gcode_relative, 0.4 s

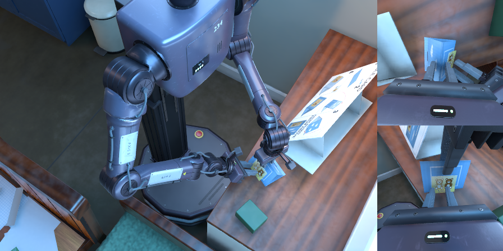R 341 12 24, 45 62 -64, 88 -43 21, 26. L 376 57 62, 1 0 -100, -32 -95 0, 24. Base. Camera 567 -520 1425, -33 33 -88, 75 66 -4

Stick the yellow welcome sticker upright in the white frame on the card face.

T1 G91 G1 X-6.2 Y2.6 Z0.8 A6.0 B0.8 C3.0 S26.0
T2 G91 G1 X0.0 Y0.0 Z0.0 A0.0 B0.0 C0.0 S24.0
